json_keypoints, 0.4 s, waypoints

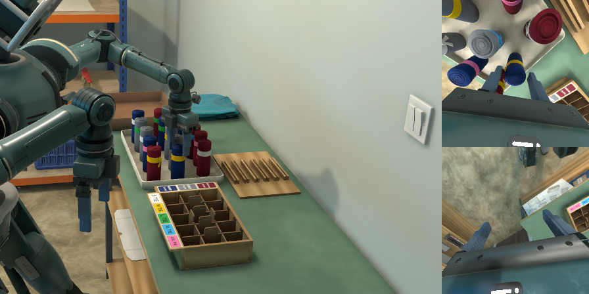R 329 -297 281, 0 0 -100, 0 100 0, 110. L 367 412 108, 0 0 -100, 79 -61 0, 54. Base. Camera 669 -1400 921, -9 91 -40, 99 12 6
{"right": {"points": [329.3, -297.5, 400.9, 329.2, -362.5, 280.9, 329.3, -232.5, 280.9]}, "left": {"points": [366.8, 412.7, 228.0, 396.4, 389.9, 108.1, 337.5, 434.9, 107.9]}, "base": [0.0, 0.0, 0.000]}

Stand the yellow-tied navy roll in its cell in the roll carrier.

{"right": {"points": [329.4, -297.2, 400.9, 329.4, -362.1, 280.8, 329.4, -232.1, 280.9]}, "left": {"points": [366.5, 411.9, 226.4, 396.2, 390.0, 106.4, 337.3, 435.0, 106.4]}, "base": [0.0, -0.3, 0.001]}
